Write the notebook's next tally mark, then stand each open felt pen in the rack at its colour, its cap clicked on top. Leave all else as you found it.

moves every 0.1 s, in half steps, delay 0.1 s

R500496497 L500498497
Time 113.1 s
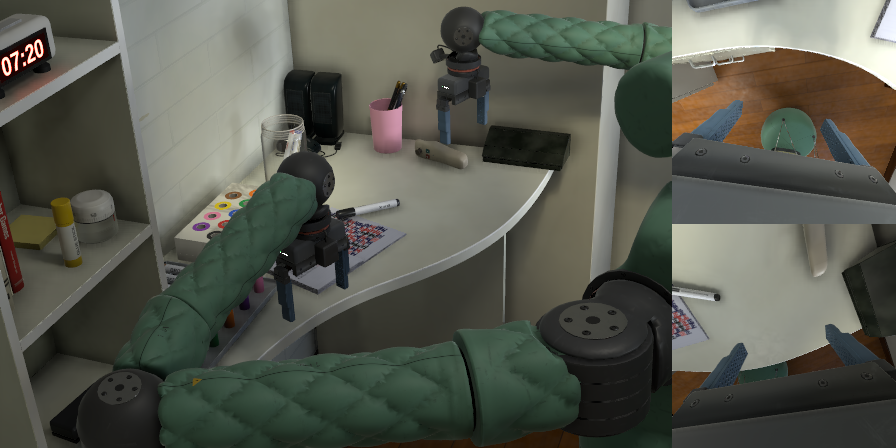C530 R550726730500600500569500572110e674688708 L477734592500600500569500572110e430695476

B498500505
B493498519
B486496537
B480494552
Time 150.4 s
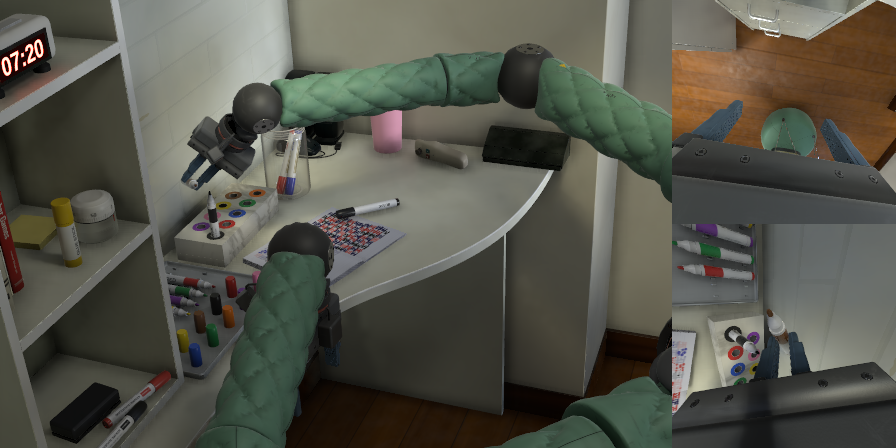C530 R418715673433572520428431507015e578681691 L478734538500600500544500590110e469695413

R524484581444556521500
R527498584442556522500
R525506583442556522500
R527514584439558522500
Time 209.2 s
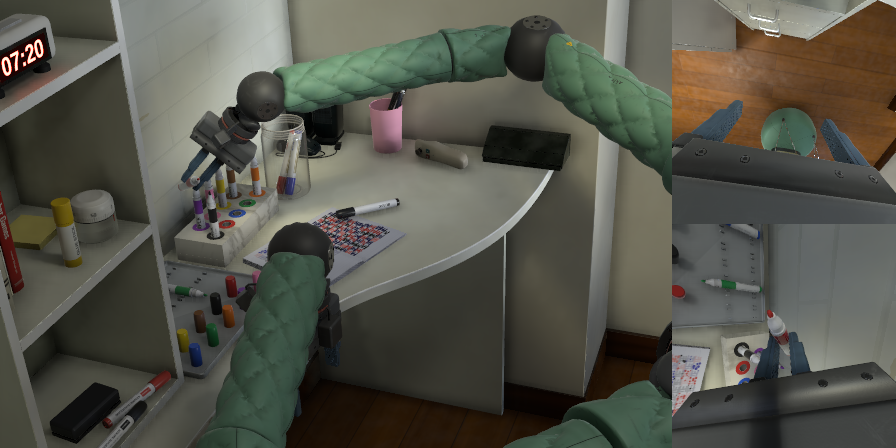C530 R420712667431573499428432511015e581667690 L478734538500600500544500590110e469696413

R538478569432548502500e536536526
R535504566433546499500e532546524
R532530558432546498500e525556521
R527554544429546494500e517560517
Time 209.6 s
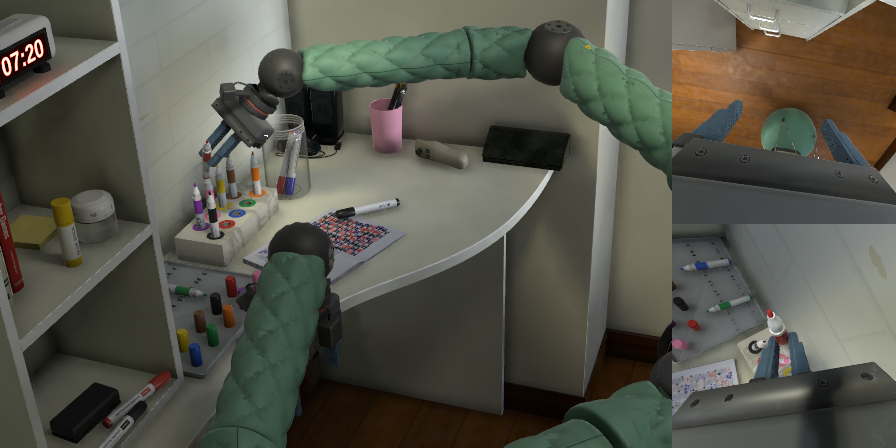C530 R427710680429569488441451564015e592673696 L478734538500600500544500590110e469696413

R517572527433544492500e507562510
R512574516440538492500e496558505
R506572505451530494500e488552501
R503550500468520496500
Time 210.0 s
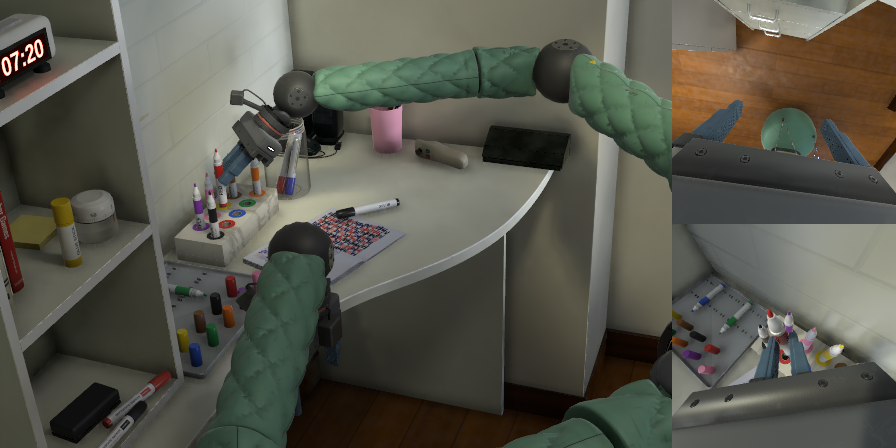C530 R430724686428566479463489592015e596683700 L478734538500600500544500590110e469696413

R503532498484510499500
R503512498
R503502498500500500500
hold
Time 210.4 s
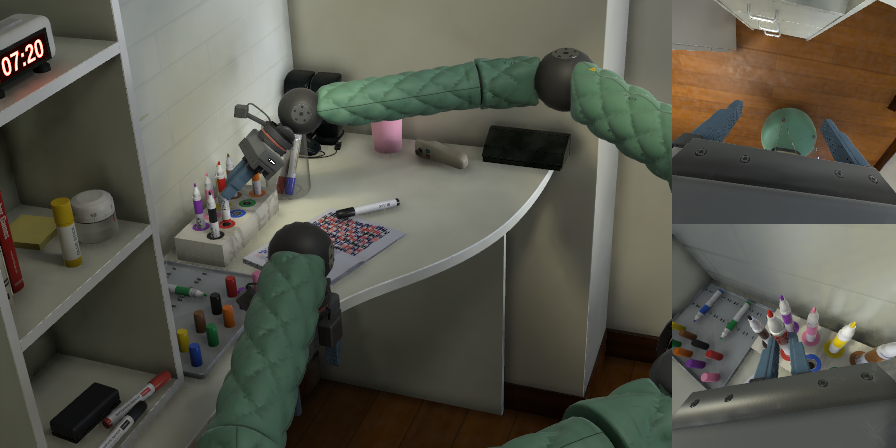C530 R430731686427564476469500595015e598687701 L478734538500600500544500590110e469695413

R500496497
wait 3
R500496497
R499496496
hold
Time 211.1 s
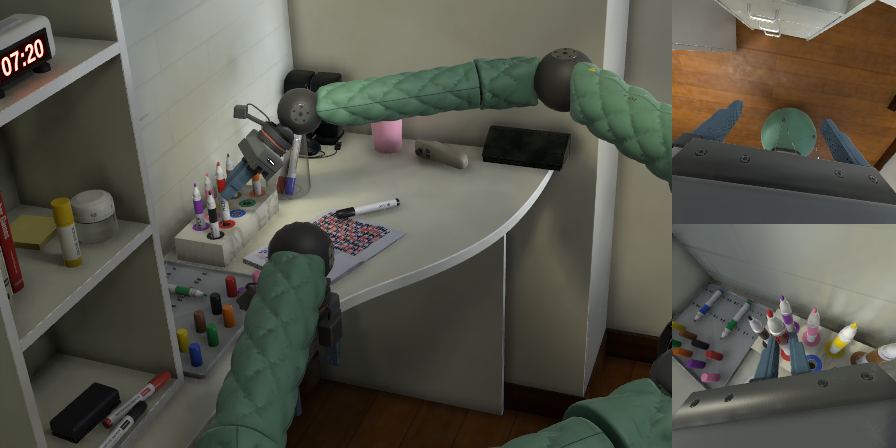C530 R430731686427564476469500595015e597688700 L478734538500600500544500590110e469695413

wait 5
R503498498
R503502498
R502506499
R502508499500502500500
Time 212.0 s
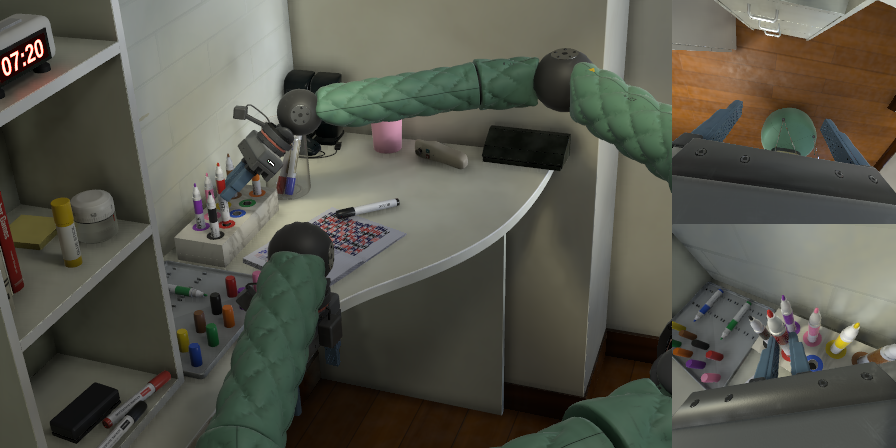C530 R430732686427564476469500595015e597688700 L478734538500600500544500590110e469695413

R502510499
R502508499
R502508499
R502508499
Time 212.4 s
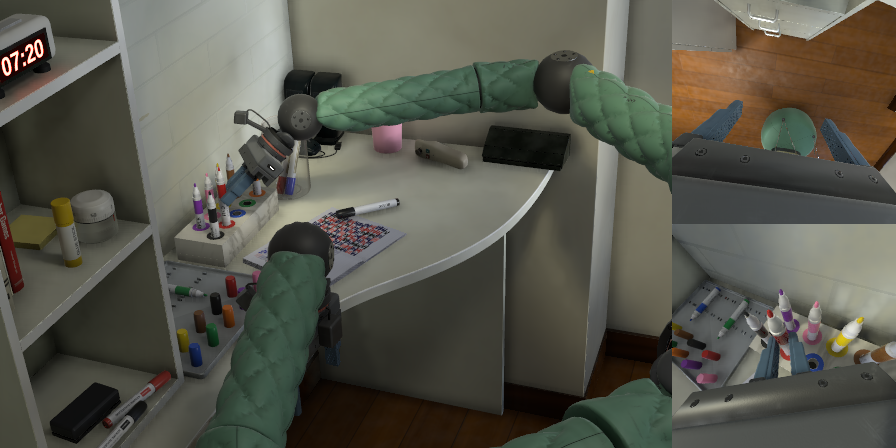C530 R430734686427564477470500595015e597689700 L478734538500600500544500590110e469695413

R503508498
R503508498
R502508499
R502508499
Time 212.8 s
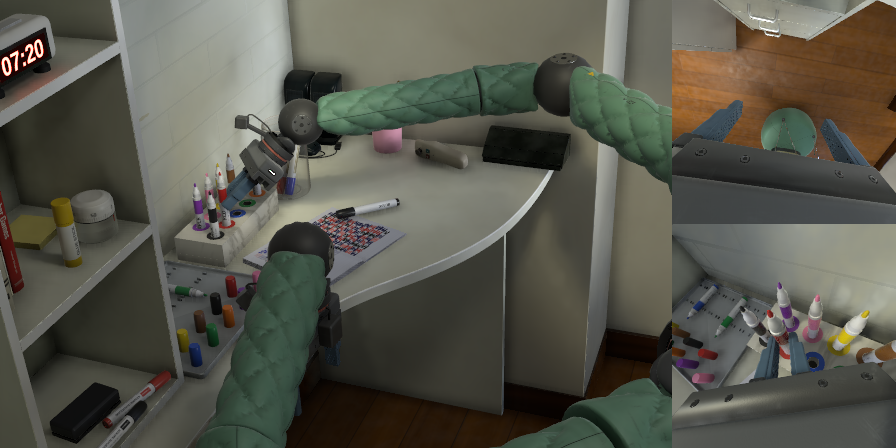C530 R430737686427564477470500595015e597690701 L478734538500600500544500590110e469695413

R502508499
R502508499
R502510499
R500508497
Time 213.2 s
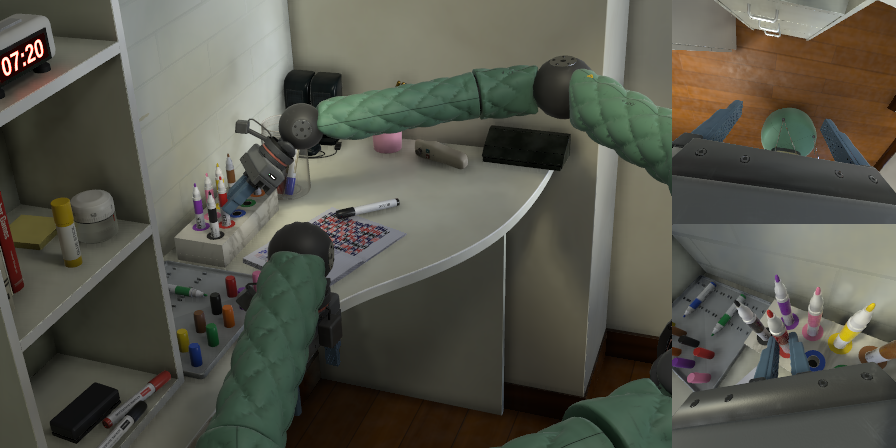C530 R430739686427564477470500595015e597691700 L478734538500600500544500590110e469695413

R502506496
hold
hold
R502496499
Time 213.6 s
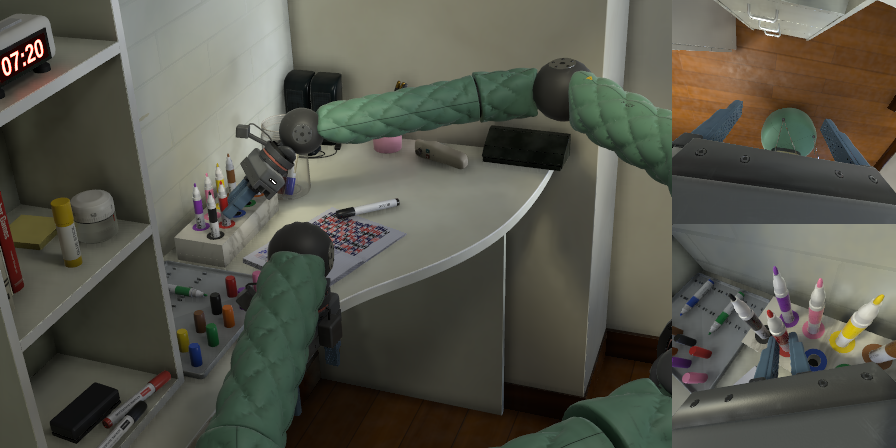C530 R430741686427564477470500595015e597692700 L478734538500600500544500590110e469695413

hold
R502496499500500500510
R502496499500500500506
hold
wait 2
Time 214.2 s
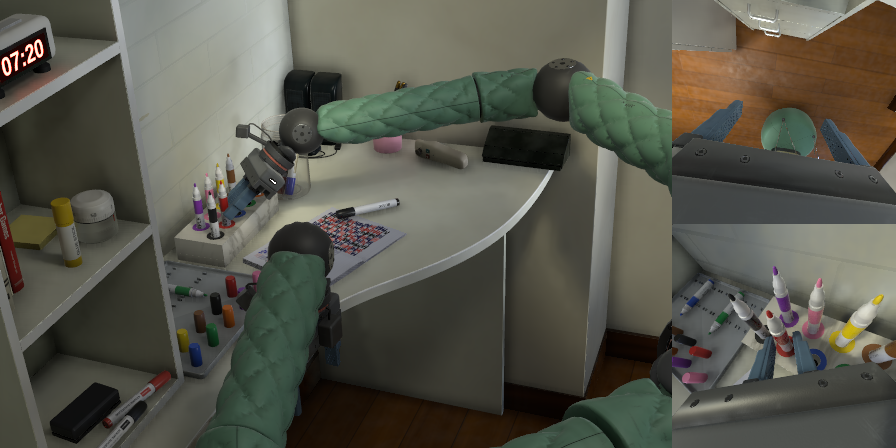C530 R430741686427564477470500595021e597693700 L478734538500600500544500590110e469695413

hold
R504492499e486502495 Le496506505
R511484502e493498497
R524474502503498500500e507496503
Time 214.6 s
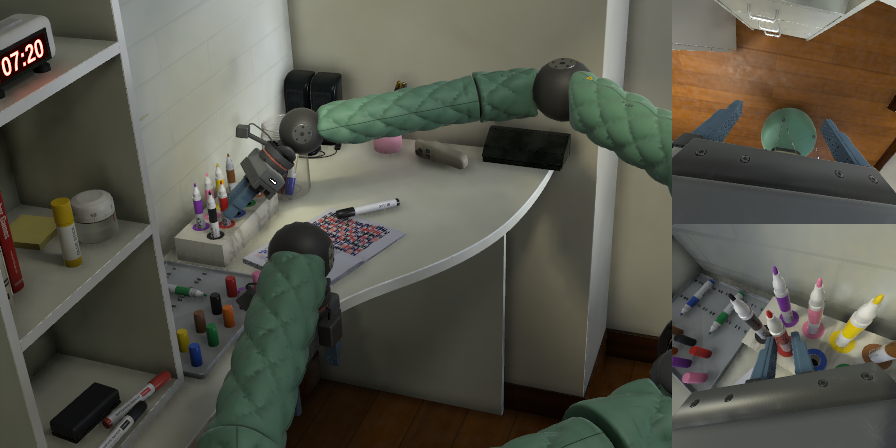C530 R430741686427564477470500595021e597692700 L478734538500600500544500590110e469695413

R540466503511492502500e523490508
R548466495525484504500
R548472480542474507500
R537484459556464506500
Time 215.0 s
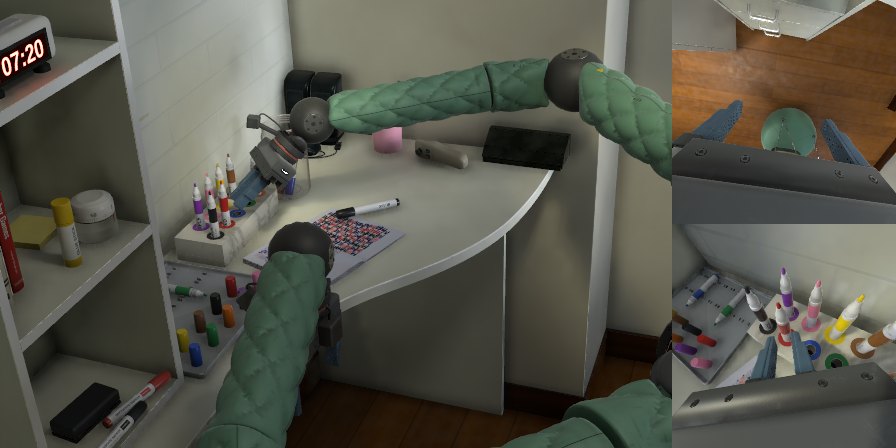C530 R437735687427565478465492593021e604688703 L478734538500600500544500590110e469695413

R522492449564460506500e492478496
R505498439566456506500e475470489
R493500436568454505500
R486504436566454502500
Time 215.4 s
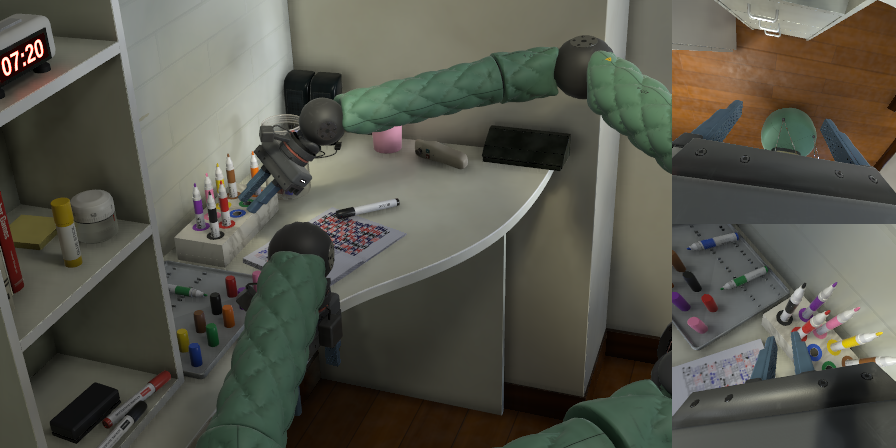C530 R441734677429569487444454569021e606682703 L478734538500600500544500590110e469695413

R481506440566454499500
R475508442565454497500e434474471
R471510442566454496500e428472466
R469510443565452495500e425468461
